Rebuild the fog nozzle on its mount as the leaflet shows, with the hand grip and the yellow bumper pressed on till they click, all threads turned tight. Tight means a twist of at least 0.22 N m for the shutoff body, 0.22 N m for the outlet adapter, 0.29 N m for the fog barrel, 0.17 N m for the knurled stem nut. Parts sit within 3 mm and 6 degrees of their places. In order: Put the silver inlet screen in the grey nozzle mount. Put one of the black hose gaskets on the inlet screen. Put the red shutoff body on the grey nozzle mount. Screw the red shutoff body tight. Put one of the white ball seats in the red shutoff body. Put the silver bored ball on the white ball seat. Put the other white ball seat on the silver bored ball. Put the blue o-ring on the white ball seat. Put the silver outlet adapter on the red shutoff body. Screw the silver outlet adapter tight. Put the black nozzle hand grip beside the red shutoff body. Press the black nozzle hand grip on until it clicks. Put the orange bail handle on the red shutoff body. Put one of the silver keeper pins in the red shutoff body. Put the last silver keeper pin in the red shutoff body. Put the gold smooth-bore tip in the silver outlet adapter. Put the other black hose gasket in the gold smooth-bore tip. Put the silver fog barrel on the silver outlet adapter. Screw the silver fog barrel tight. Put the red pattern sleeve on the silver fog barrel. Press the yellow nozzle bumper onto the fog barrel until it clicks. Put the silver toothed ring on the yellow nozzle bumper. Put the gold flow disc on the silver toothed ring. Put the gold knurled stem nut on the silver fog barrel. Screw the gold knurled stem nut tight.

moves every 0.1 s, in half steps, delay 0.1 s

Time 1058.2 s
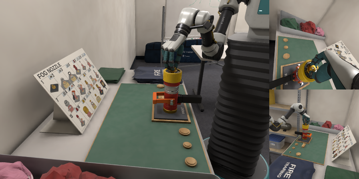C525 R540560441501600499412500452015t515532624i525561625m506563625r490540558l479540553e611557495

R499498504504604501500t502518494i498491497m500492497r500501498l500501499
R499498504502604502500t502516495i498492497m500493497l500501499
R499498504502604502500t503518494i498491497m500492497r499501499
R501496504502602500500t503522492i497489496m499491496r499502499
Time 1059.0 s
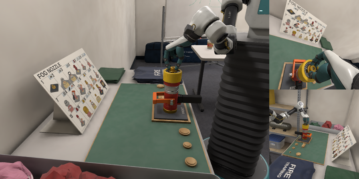C525 R540560441500600501421500561015t515531624i524560625m506562625r490543556l478542551e611545478

Rt503523491i498489496m500491496
R501496504500496500500t501510497i499495498m499496498
R501496504500492500500t500499500i500501500m499501500
R501498504500490500500t500498500i500503500m500503500
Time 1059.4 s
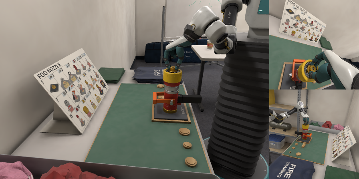C525 R540560441500600501420500560017t515530624i524561625m506562625r490543556l478542551e611545478

R503498505500488500500t500496500i500505500m500505500
R503498503500460500500t499496500i500508500m500506500r500499504l500499503
R502498500500422500500t499496499i500506500
R502496498498398500500t499498500m501502501r500498507l501498506
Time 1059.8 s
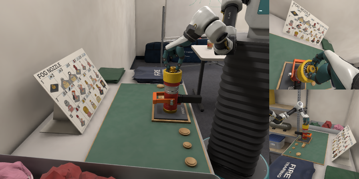C525 R540560441500600501410500543028t515525624i524567625m506568625r490542558l478541552e614549482

R504496501498392500500l500499503
R504496501500392500500t500501500r500501503l500500503
R504496501500394502500r500500502l500500502
R502496498500394502500r500500502
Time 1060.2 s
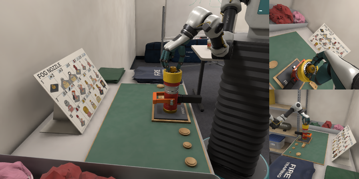C525 R540560441500600500405500469031t515524624i524569625m507569626r490541563l478540557e612557494

R504496501500392500500t500503500i500497500m500496499r500499503l501499502
R504496501500394498500t500504500i500496500m500494499
R504496501498394498500i500496500m500495500
R504496501498430500500t500504500i500496500m500496500
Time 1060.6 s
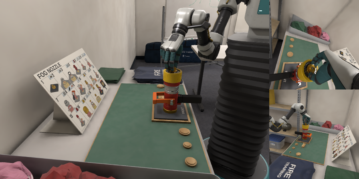C525 R540560441499600501452500412024t515527624i524566625m507565625r490540566l479539559e596556509

R504496501498472500500i500496500m500501500
R504496499500502498500t500503500i499500500m500501500
R504496501500512498500t500501500i499499500m500498500
R504498501500532500500t502513496i499494498m499492497r500500498l500500499
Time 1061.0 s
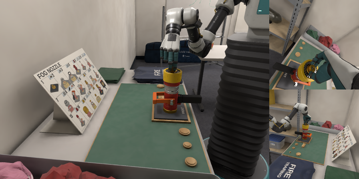C525 R540560441500600500470500405021t515529624i524565625m507565625r490540566l479539559e594555511

R502498500500558500500t503521493i499489496m499488495r500500497l501500497
R502498500500574500500t503521492i498488496m499488495
R502496500500578500500t503523491i498488496m500488495r500500497l501501497
R502496500502556502500t503526490i498487496m500487495r500500497
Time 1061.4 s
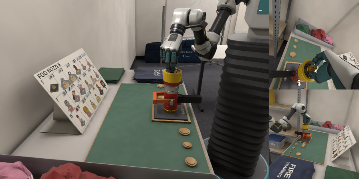C525 R540561441500600499435500424016t515532623i524563625m506562624r490540563l479539557e604558503

R502496500502524502500t503527489i498486495m500487494l500500498
Rr500500497l500500498
R502496500500500500500t504527489l500500498
R502496500500502500500t503521492i497490496m499489495r500501497l500501498
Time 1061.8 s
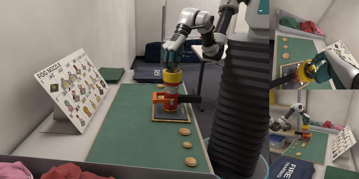C525 R540561441500600500422500437015t514532624i524562625m507562625r490540560l479540554e607558500

R502496500500514500500t503519493i498490497m499490496r500501497l500501498
R502496500500528500500t503520493i498490497l500501498
R502496500500524500500t503523491i498488496m500489495r500501498
R502496500500512500500t503519494i498491497m500491496l500501499
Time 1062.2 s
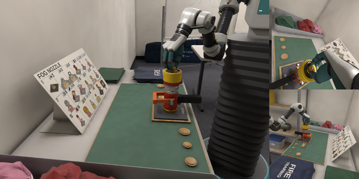C525 R540560441500600500415500447016t515531624i524562625m506562625r490541557l478541551e610557497

Rr500501499
Rr499502499
Rt502521492i498489497m499490496
R502496500502514500500t503525490i498488496m499489495
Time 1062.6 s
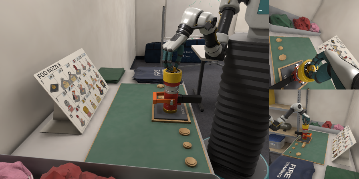C525 R540560441500600500414500449016t515531624i524562625m506562625r490543556l478542551e610557497

R502496500502530500500t503528488i497486495m500487494
R502496500500538502500
R502496500500538502500t503524490i497487495m500489495
R502496500500528500500t502519494i498490497m499492497
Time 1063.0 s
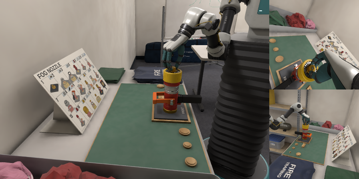C525 R540560441500600500406500467016t515531624i524562625m507561625r489543556l478542551e613556493

Ri498491497
hold
Rt503522492i498490496m500491496
R502496502500502500500t503525490i498487496m500489495
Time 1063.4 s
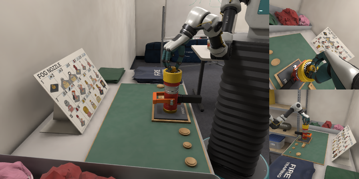C525 R540560441500600500403500476016t515531624i523562625m506561625r489543556l478542551e614556491

R502496502500514500500t503527488i498486495m500488494
R502496500500526500500t503528488
R502496500500524502500
hold
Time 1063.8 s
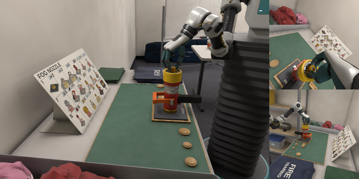C525 R540560441500600500401500487015t515531624i524562625m506561625r489543556l478542551e615555489

R502496502500504500500
hold
Rt504526489
hold
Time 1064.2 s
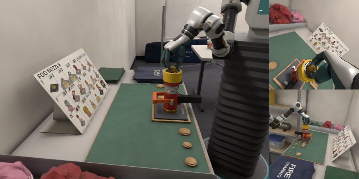C525 R540560441500600500400500490015t514531623i524562625m506561625r489543556l478542551e615555489

R500496502502512500500
R500496502500528500500
R502496502500538500500
R502496502500540500500t504528489
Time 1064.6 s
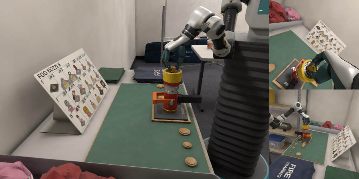C525 R540561441500600500400500506016t514531623i524562625m506561624r489543556l478542551e615553487

R502496502502528500500
R502496502502514500500
R502496502500504500500
hold
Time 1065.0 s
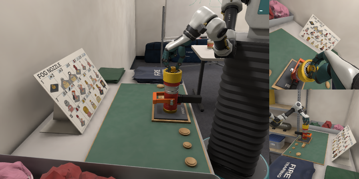C525 R540561441500600500402500519015t513531623i524561625m506561625r489543556l478542551e615551485

Rt506526489i498488495m500489495
R502496502500514500500
R502496502500528500500
R502496502500526500500t505528489
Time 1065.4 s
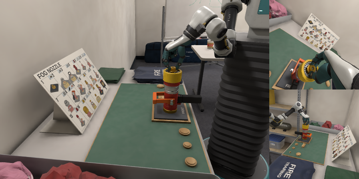C525 R540561441500600500404500528016t514531623i524561624m507561625r489543556l478542551e615550483

hold
hold
R502496502502496500500t506524491i497490497m499490496
R502496502502494500500t503510497i499496498m500495498
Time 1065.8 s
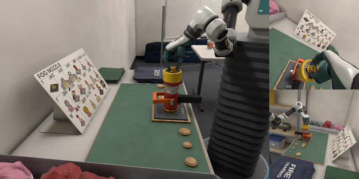C525 R540561441500600500405500532016t513531623i524561624m507562625r489543556l478542551e614550483

R502496502500492500500t500499500i500501500m500501500
R501496504500486500500t500497500i501502500m500503500
R502496502500460500500t500496500i500505500m500505500
R504496501500434500500t502507499i499500500m499498499r501497510l501497509
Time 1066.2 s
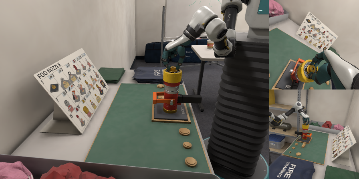C525 R540560441500600501402500519022t513527624i525564624m507564625r489543556l478542551e615551485

R504496501500418500500t503520495i498493498m499491497r501497508l501498507
R504496501500422500500t505532489i497486496m499485494r500499504l501499503
R502496500498452502500t504535485i497483494m499485493r500500497l501501498
R502496498498486500500m500486494
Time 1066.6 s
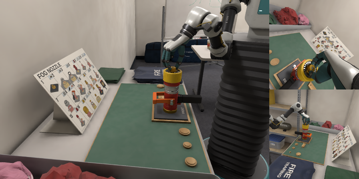C525 R540560442500600500405500470015t517532624i523564625m505560624r490541562l479540556e613556493

R503496497500506500500i498482494r500500497l500500498
R503496497500512500500t501533485r500500497l500500498
R503496497500522500500l500500498
R503496497500534500500
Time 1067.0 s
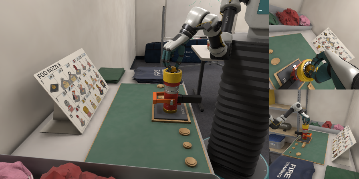C525 R540560442500600500402500478015t516532624i523563625m507560624r490541558l479540553e614556491

R503498497500540500500t501531486i498484494m499487494r499501498l500501498
R502498498498542500500t502529487i498486495m499488494
R502498498498542500500t504527489i498487496
R500498500500542500500t506526490i498489496m499488495r500502499l500501499
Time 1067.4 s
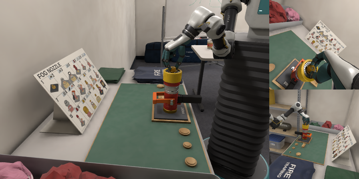C525 R540560441500600500400500506015t510532623i524562625m507562624r490541556l478541551e615553487

R502496500500542500500t507525491m499488495
R502496502500538500500t508521493i498491497m499490496
R500496502500526500500t510523492m499490495
Rt511523492
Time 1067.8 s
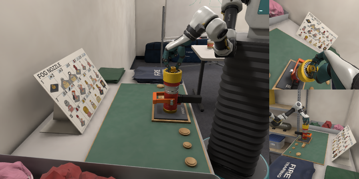C525 R540560441500600500405500530014t509532623i524561624m506561624r490543556l478542551e614550483

Rt511523492m500491496
Rt512524492
R502496502500502500500t512525491i497490497m500491496
R502496500500516500500
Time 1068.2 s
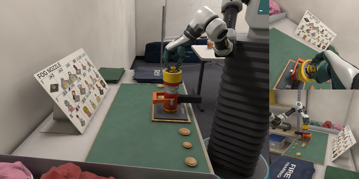C525 R540560441500600500405500531015t510532623i525562625m506560624r490543556l478542551e614550483

R500496500500530500500
R500496500502524500500t512524491
hold
hold
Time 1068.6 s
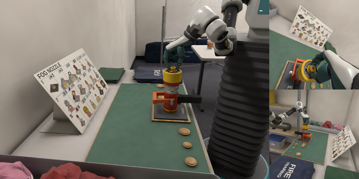C525 R540560441500600501410500544015t510531624i524562625m506561624r490543556l478542551e613548481

R502496502500498500500t510518494i498493497m500493497
R502496502500496500500t503506499i499498499m500498499
R502496502500494500500t500499500i500501500m500501500
R502496502500486500500t500497500i500503500m500503500
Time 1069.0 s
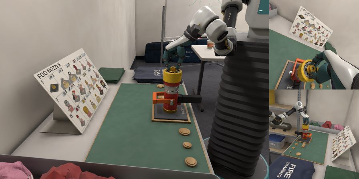C525 R540560441500600501409500541018t510529624i524562625m506561624r490543556l478542551e613548481

R502498500500454500500t501496499i500505500m500505500
R502498500500420500500t506502500i500502500m500501501r500497510l501497509
R504496501498402502500t506514497i499495499m500495499r500497509l501497508
R504494501498404502500t506527492i498487497m500488496r500499505l501499504
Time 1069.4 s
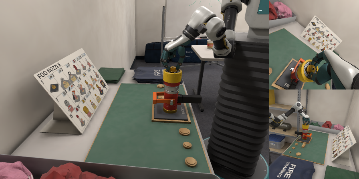C525 R540561441500600500400500495020t514529624i524564625m506563625r490540563l479539557e615554488

R504494501500440502500t505537484i497482494m499484492r500501498l501501498
R502496498500482500500t503534485m499486493r500500497
R502496498500504500500r500500497l500500498
R502496498500512500500m500487494r500500497l500500498
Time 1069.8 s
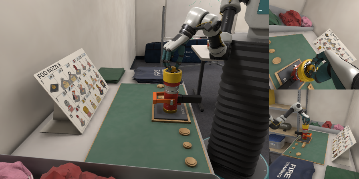C525 R540561441500600500404500471015t516532624i523564625m505561624r490541561l479540555e613556492

R500496498500522500500t501533485l500500498
R500496500500534500500r500501497l500501498
R500496500500542500500
R500496500500542500500t503531486i498484494m500487494r500501498l500501498
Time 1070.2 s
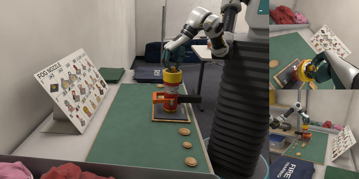C525 R540560441500600500400500491015t513532624i523563625m505561624r490541558l478541553e615554489

R500496500500542500500t505530487i498485495m500488494r500501498
R502496502500542500500t506529488i498487495
R502496502500544500500t507528489i498488496m500489495r499501499l500501499
R502496502502542502500t508526490i498489496
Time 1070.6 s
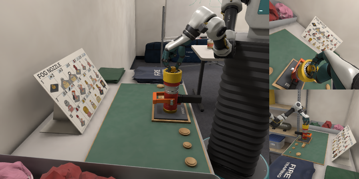C525 R540561441500600500402500519014t509532623i524562624m506562624r490542556l478541551e615551485

R502494502502528502500
Rt511525491
Rt511524492i498490497m499490496
Rt512523492
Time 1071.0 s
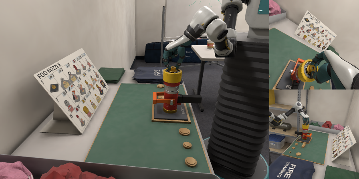C525 R540561441499600500405499530014t509532623i524561624m506561624r490543556l478542551e615550483

R500496500500504500500i497491497m499491496
R500496500500518500500t512522492m500493497
R500496500500530500500t512520493i497491497m500494497
R500496500500526500500
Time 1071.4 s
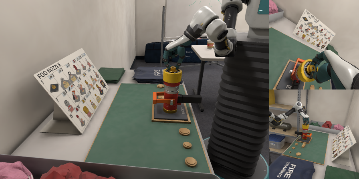C525 R540561441500600500408500540014t509532623i524562625m506560624r490543556l478542551e614549482

Rt513520493
Rt514521493
Rt514523492i498490496
Rt511518494i498492497m500495498
R500496500500498500500t504506498i499497499m500498499
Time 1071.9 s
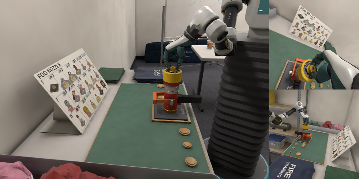C525 R540561441500600500410500544014t509532623i524562624m506560624r490543556l478542551e613548481

R500496500500496500500t500499500i500501500m500501500
R502496500500494500500t500497500i500503500m500503500
R502496498500488502500t501496500i500506500m500506500
R504496499500456500500t505494501i500507501m500507501r500500503l501498502
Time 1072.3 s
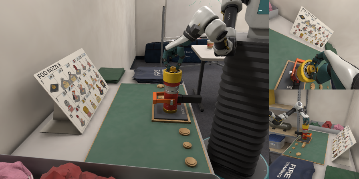C525 R540560441500600500408500538021t508528623i524565625m506563624r490543556l478542551e614549482

R504496499500420500500t508500501i500498501m501498502r501498510l501497509
R504496501500400500500t506501501i500497501m501498502
R503496503500406502500t503502500i500495500m500496500
R504494501500442502500t501504499m500498499
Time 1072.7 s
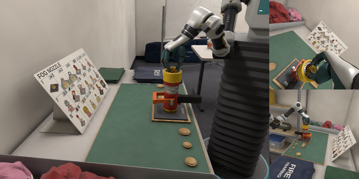C525 R540560441500600500402500478022t515527624i524564626m506563626r491541565l479539559e614555491

R504496501500482500500t501515496i499493498m499493497r500500499l500500499
R504498499500504500500t503526491i498487496m499488495r499500497l501500497
R504496499500512500500
R502496498500522500500t502524491r500500497l501501497
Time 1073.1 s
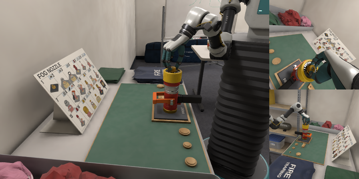C525 R540560441500600500404500473016t515531623i524562625m505561624r490541563l479539557e614556492

R502496500500534500500t503527490i497486495m500488494r500500497
R502496500500540500500t505529489i497485495m500487494l500500498
R502496500500542500500t507532487i497484494m500485493r500500497l500500498
R502496502500542500500l500500498
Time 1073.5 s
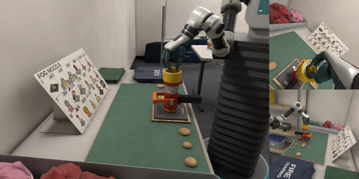C525 R540560441500600500400500498015t511531623i524561625m506561625r490540560l479540555e615554487

R502496502500542500500t509529488i498487495m499486493r500501497l500501498
R502496502500542500500t511525490i498489496m499487494l500501498
R503496503502538500500t512522492i497491496m499489495r500501498l500501498
R503496503500526500500t513520493i497492497r500501498
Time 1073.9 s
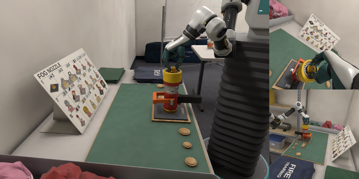C525 R540560441500600500404500527013t509532623i525561625m506560624r490541557l478541552e615551483

R502496498t512518494m500493497l500501499
Rt512518494r499501499
Rt513519493
R500496498500504500500i498489496m500493497r500501500
R500496498500516500500t513520493r500501500
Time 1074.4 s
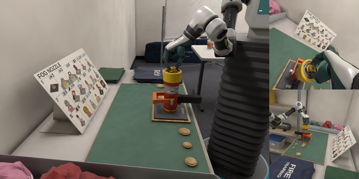C525 R540560442500600500405500531014t510532623i524562625m506559624r490542556l478542551e614550483

R500496498500528502500t514522493i497488496m500492497
R500496498500524502500t514523492
Rt515522492
Rt516522492i497489496m499493497
